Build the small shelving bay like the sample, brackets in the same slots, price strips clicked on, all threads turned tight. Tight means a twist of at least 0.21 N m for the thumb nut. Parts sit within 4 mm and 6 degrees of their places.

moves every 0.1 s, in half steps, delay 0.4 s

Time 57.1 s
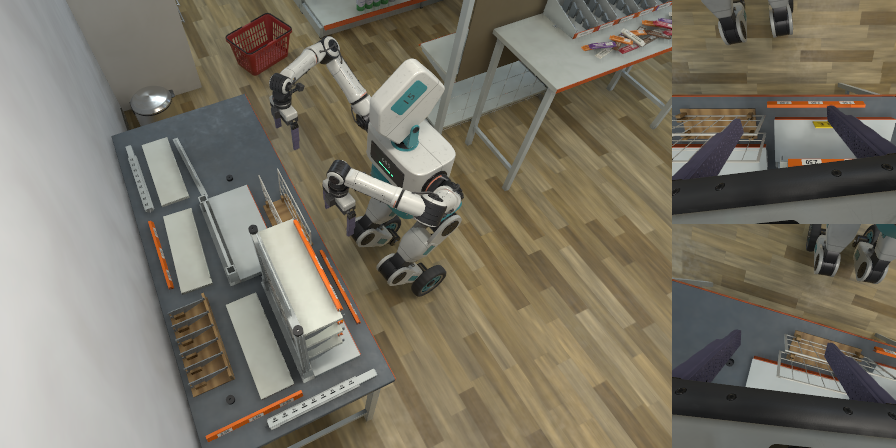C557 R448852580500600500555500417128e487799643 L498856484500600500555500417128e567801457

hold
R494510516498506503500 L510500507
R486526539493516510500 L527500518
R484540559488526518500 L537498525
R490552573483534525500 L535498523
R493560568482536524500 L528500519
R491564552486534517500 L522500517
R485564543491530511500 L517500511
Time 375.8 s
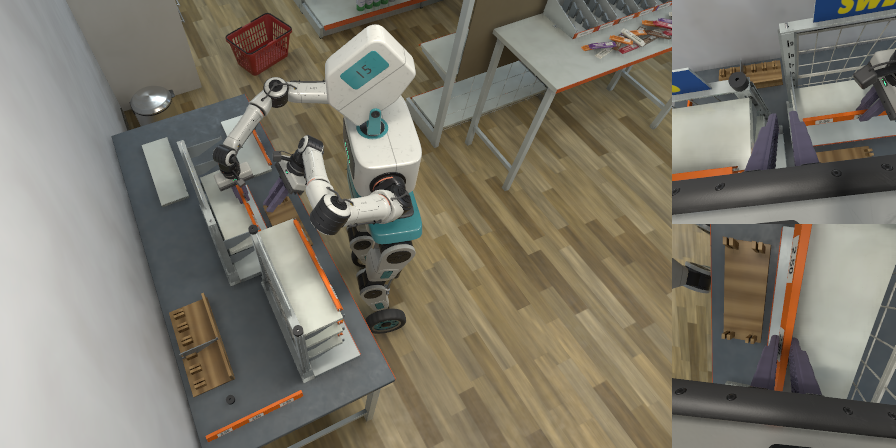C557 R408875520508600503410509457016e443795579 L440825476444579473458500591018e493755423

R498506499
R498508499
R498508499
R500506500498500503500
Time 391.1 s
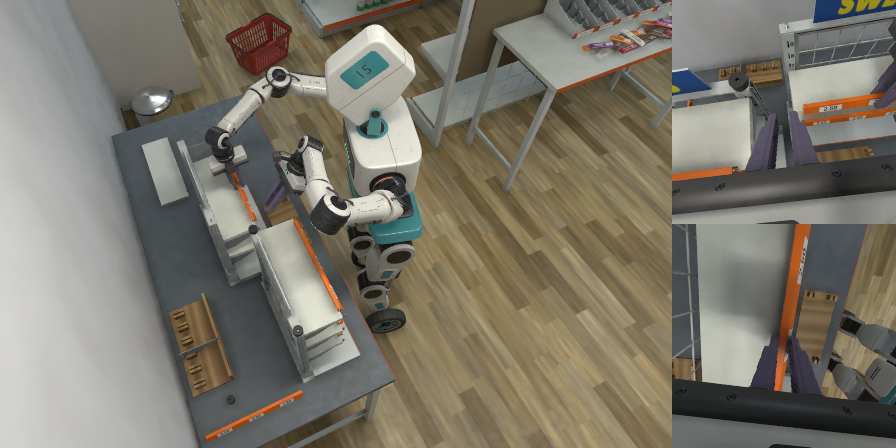C557 R407852519508600504590491543016e446781577 L440825476444579473458500591018e493755423

R498502499498500506500
R500502500497500505500
R500502500497500505500
R500502500498500506500
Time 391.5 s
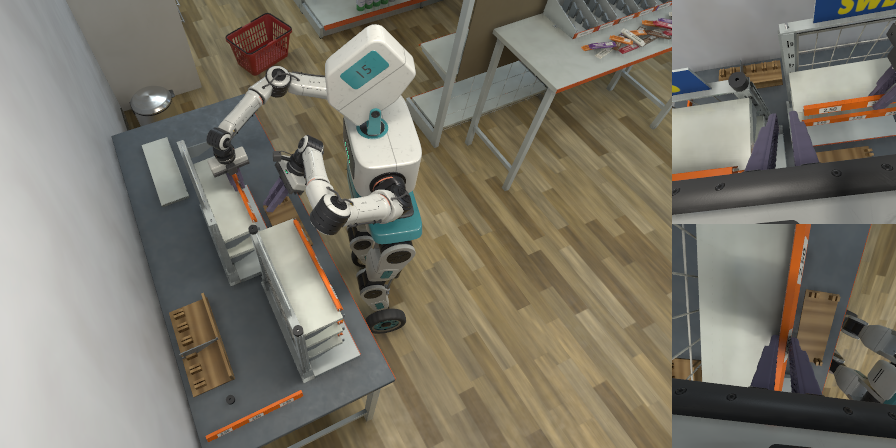C557 R407854519506600503590493543016e446781578 L440825476444579473458500591018e493755423

R498502499498500506500
R500504500
R498506499498500503500
R498506499
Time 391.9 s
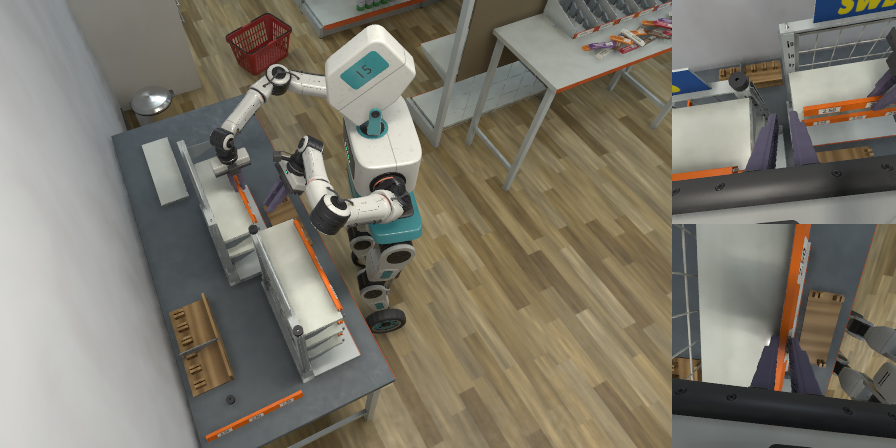C557 R407855519503600502590496543016e446781581 L440825476444579473458500591018e493755423

hold
hold
R500500500499500502514
R500502500500500500500
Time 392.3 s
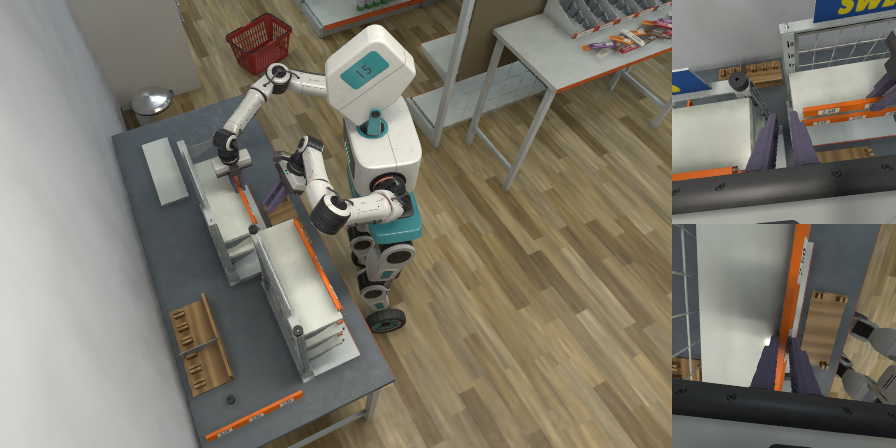C557 R407857519501600501590499543016e445781582 L440825476444579473458500591018e493755423

hold
hold
hold
R499500502
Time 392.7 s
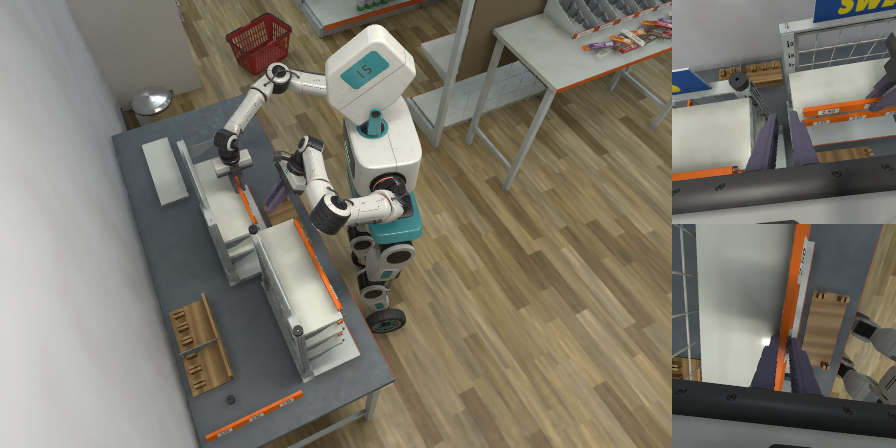C557 R407857519500600500590500543016e446781583 L440825476444579473458500591018e493755423

hold
R500500500
hold
hold
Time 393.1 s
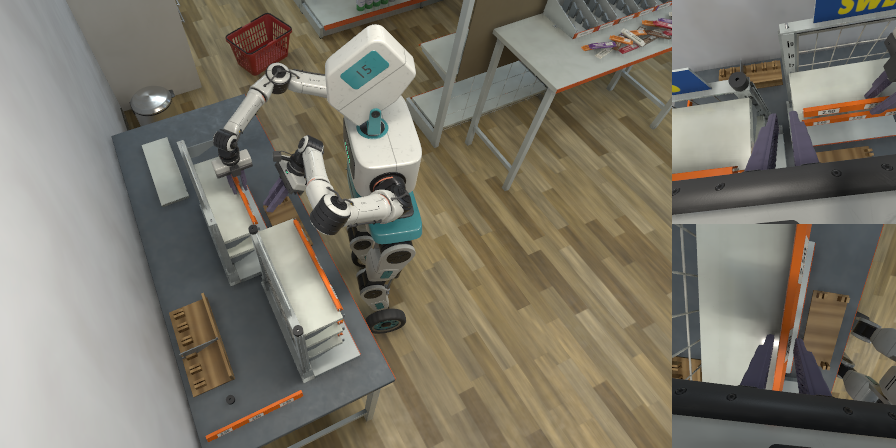C557 R407857519500600501590500543030e445781582 L440825476444579473458500591018e493755423

R500482500
R500454500
R499440497
R501444498
R500454500
R500462500
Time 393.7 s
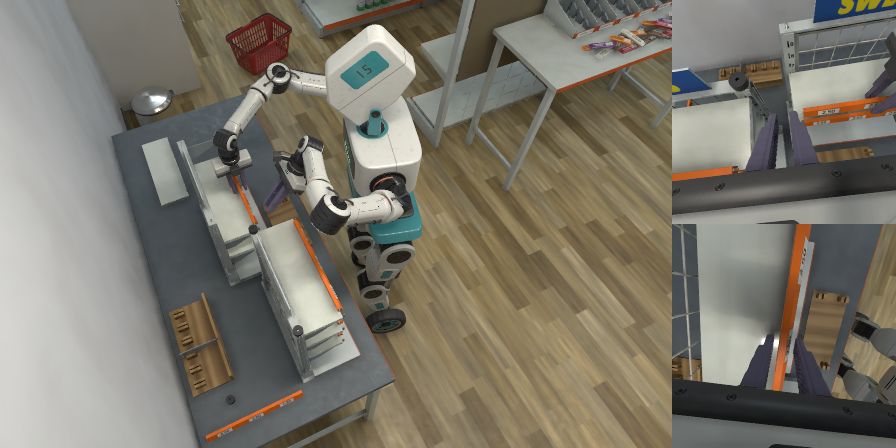C557 R407856519500600501590499543030e446781582 L440825476444579473458500591018e493755423

R500474500
hold
R500498500
hold
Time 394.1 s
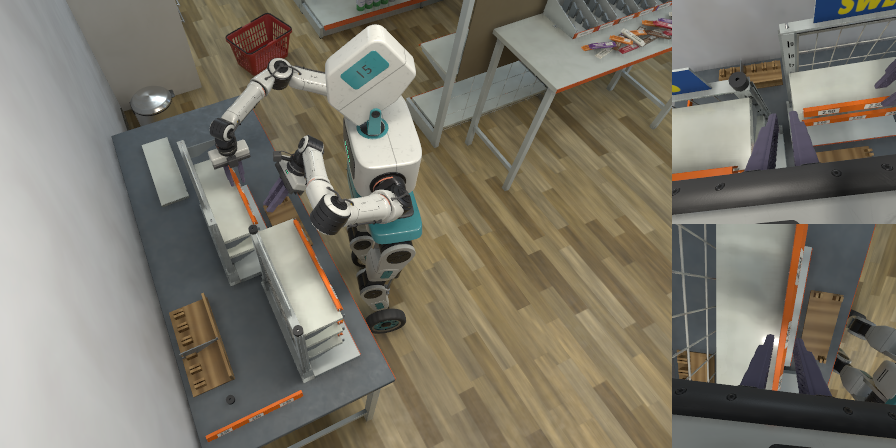C557 R407844519500600500590500543030e447776582 L440825476444579473458500591018e493755423

hold
B500500496
B500500485
B500500471
B500500458
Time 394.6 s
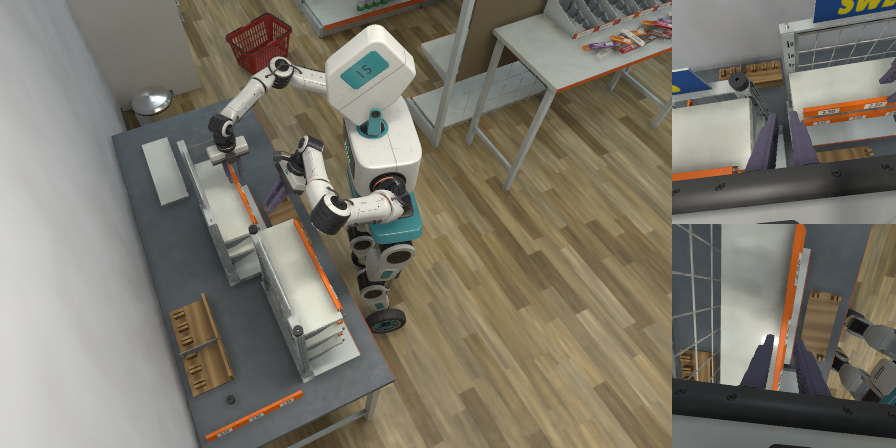C557 R407840519500600501590500543030e448774581 L440825476444579473458500591018e493755423

R499500504 L499500504 B500500446
B500500437
B500500431
B500500429
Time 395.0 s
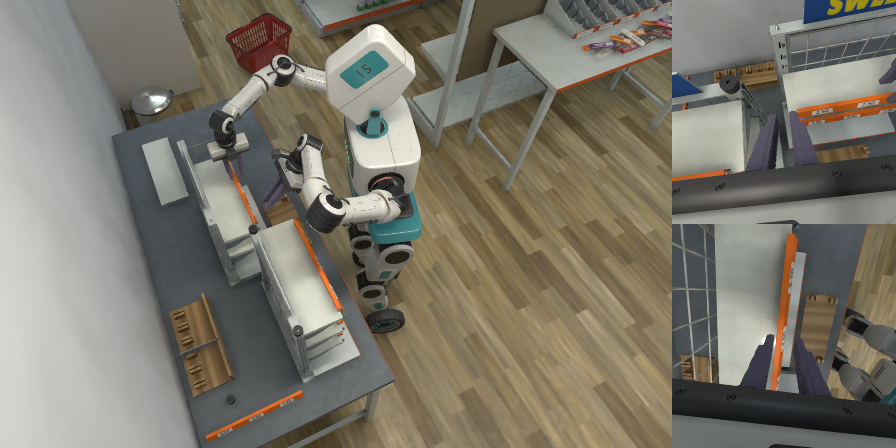C557 R407840524500600501592500539030e450774585 L438825481443579476462500592018e489755425

B500500429
B500500432
B500500439
B500500448
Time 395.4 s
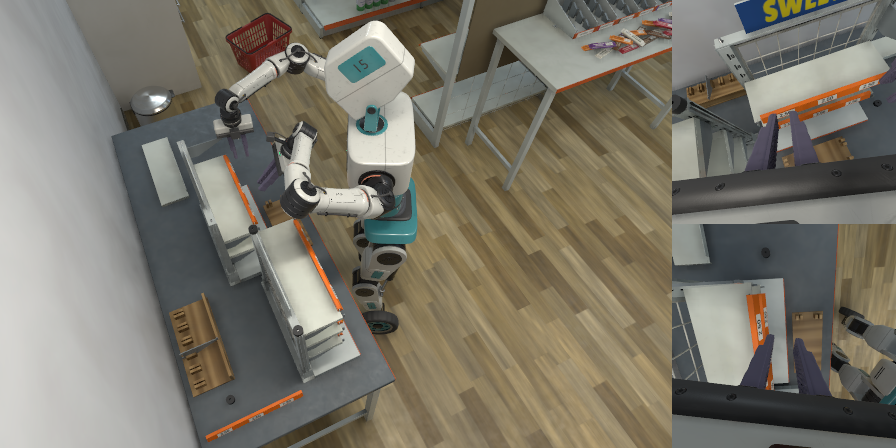C557 R408840547500600501597500524030e463774602 L432825498440579485477500597018e471755437

B500500459
B500500473
R499500497 L499500497 B500500487
B499500496
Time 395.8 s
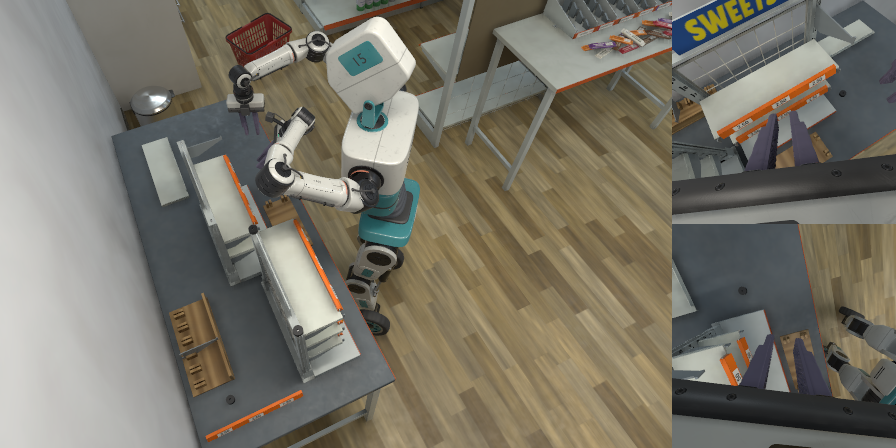C557 R417840578500600500600500500030e481774617 L429825525438579499500501600018e454755454

R499500497 B496500496
B491500492
B487500487
B483500483
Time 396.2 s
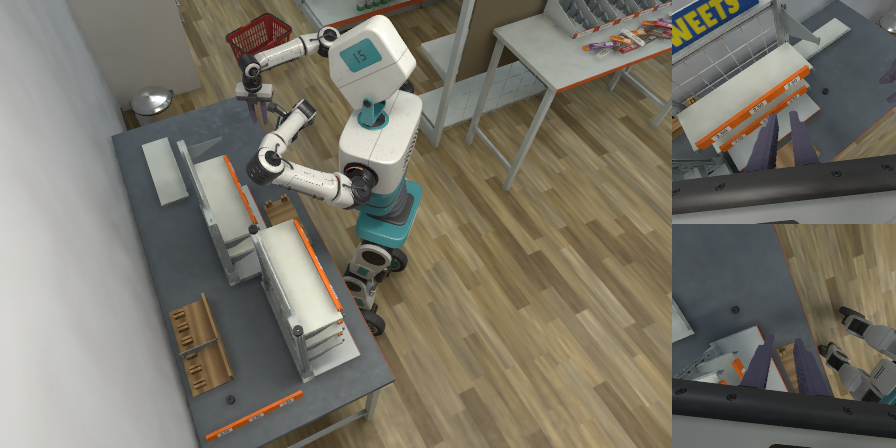C557 R422840589500600500600500491030e489774622 L429825535438579505509501600018e448755462

B480501479
B476501475
B472501470
R502498501 B468501467
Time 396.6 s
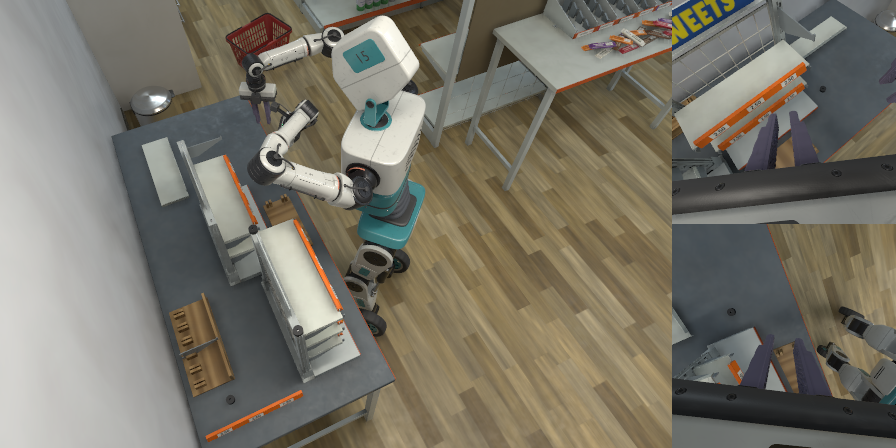C557 R427840590501600500599499489030e494774621 L433825536438579507511500599018e450755463

B464501463
B461501460
B458501456
B455502453
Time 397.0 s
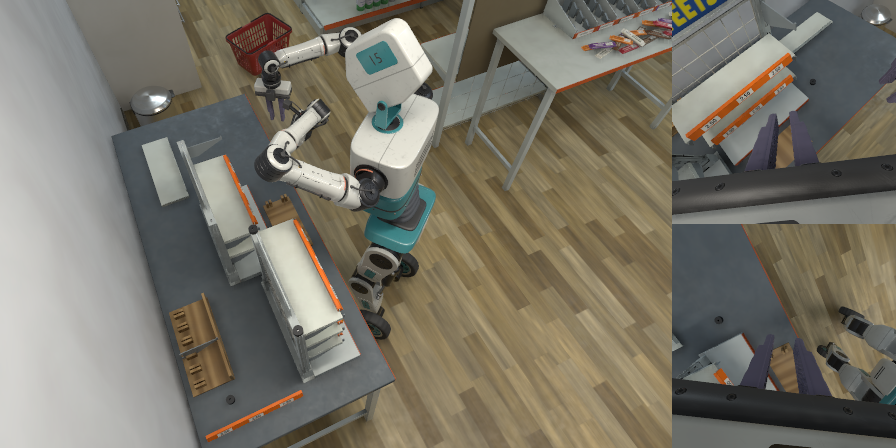C557 R441840594501600500598499481030e511774621 L443825541439579511519500598018e455755466

R502500501 L502500501 B451503450
B448503447
B446503443
L500498500 B443503440
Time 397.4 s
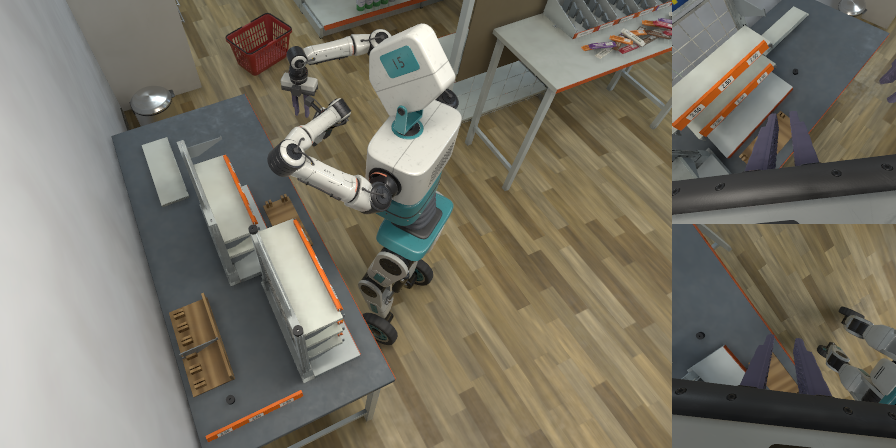C557 R466840599501600500595500470030e539774617 L462825546441579519531501595018e464755470

B440503438
B438503436
B436504434
B434504432
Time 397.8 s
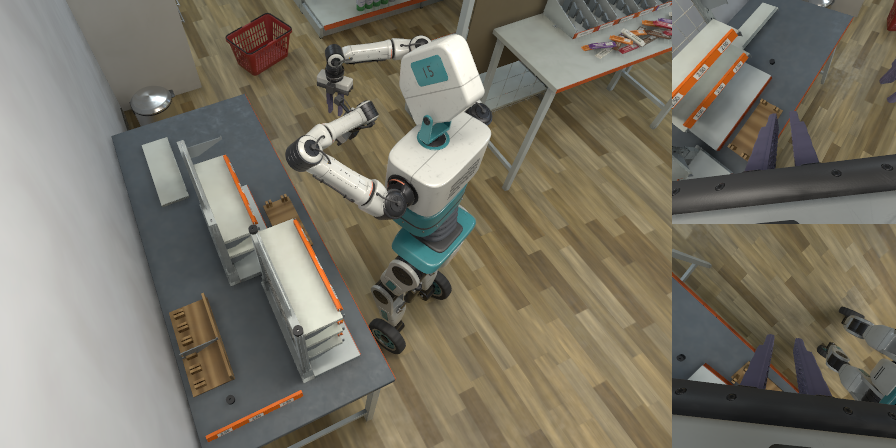C557 R500840601500600500589500454030e575774607 L487825549445579528546501589018e476755474

B433505430
B431505428
L500500500 B429505426
B428505425
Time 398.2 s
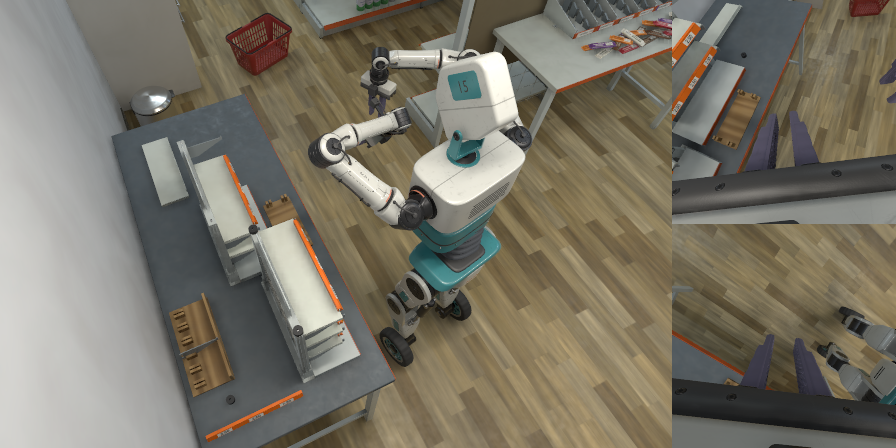C557 R540840596500600500578500438030e614774587 L517825547451579538562501578018e492755476

B427505424
B427505424
B426505423
B426505423
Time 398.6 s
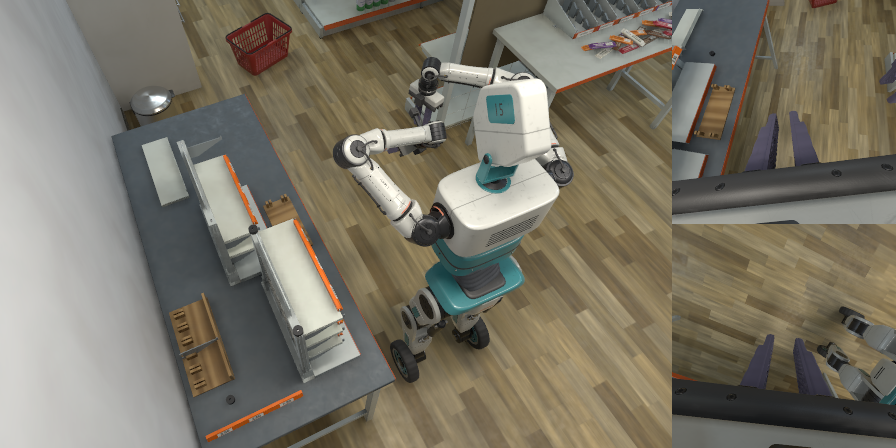C557 R583840581500600500563500422030e653774555 L549825539461579548578501562018e510755474

B426505423
B426506423
R500500500 B426506423
B426505424
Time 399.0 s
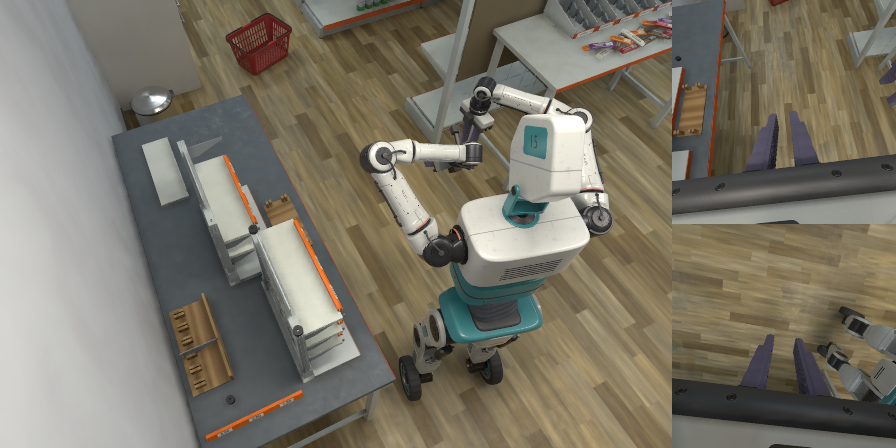C557 R624840555500600500543500410030e686774513 L581825522473579556591501542018e528755468

B427505424
B429505425
B430505427
R497500501 B431504429
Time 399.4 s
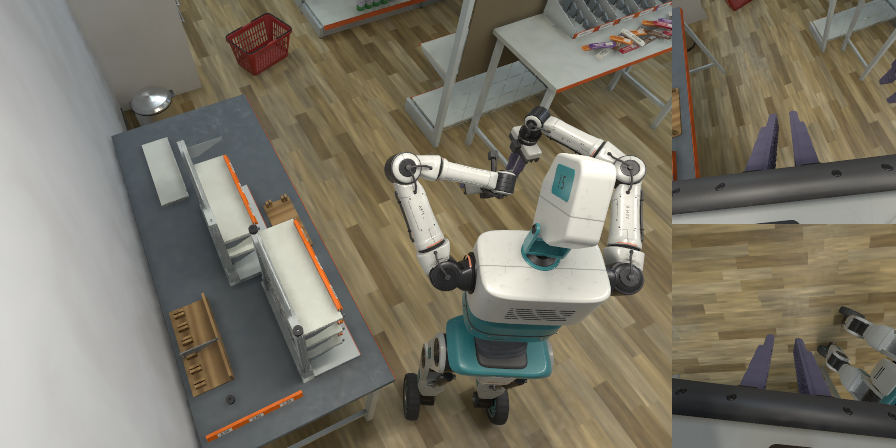C557 R657840519500600500520500402030e708774464 L608825497487579561598501520018e544755458

B432504430
B434504432
B437504434
B439504436
